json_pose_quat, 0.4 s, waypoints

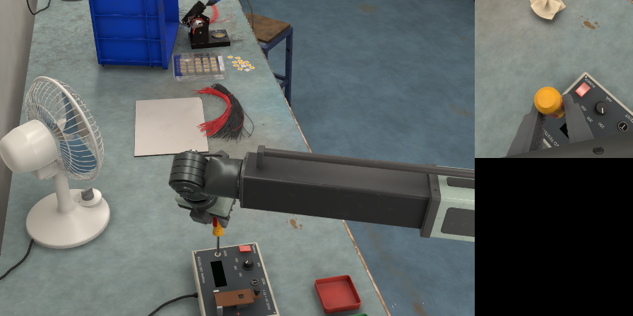R 750 -386 922, -26 -39 -88, -84 54 1, 25. Camera 903 559 1854, -16 -77 -62, -98 20 1
{"arm": {"position": [0.750, -0.386, 0.922], "rotation": [0.216, 0.466, -0.850, 0.114], "gripper": 0.025}}

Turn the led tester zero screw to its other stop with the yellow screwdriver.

{"arm": {"position": [0.751, -0.388, 0.938], "rotation": [0.213, 0.466, -0.851, 0.117], "gripper": 0.000}}
